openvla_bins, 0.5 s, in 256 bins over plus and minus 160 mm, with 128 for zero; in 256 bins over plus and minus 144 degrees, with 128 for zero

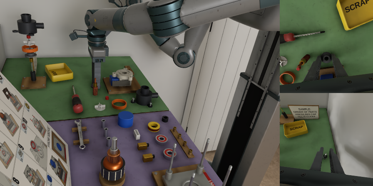R -208 -255 1204, -71 63 31, -5 -49 87, 22. L -181 -41 1011, -10 87 48, -30 -49 82, 38. Base. Camera 484, 10 -87 -48

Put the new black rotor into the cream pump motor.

128 128 128 128 128 128 43 132 102 109 128 128 128 55 128 128 128
